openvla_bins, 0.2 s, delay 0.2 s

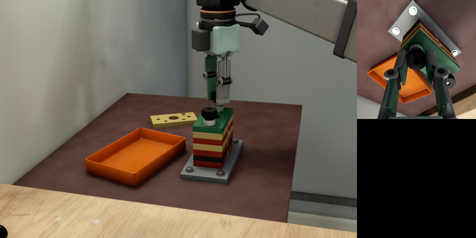R 74 -47 872, 2 93 36, 48 31 -82, 25. Base. Camera 399, -3 -93 -36

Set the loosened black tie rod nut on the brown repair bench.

128 128 128 125 50 97 51 128 128 128
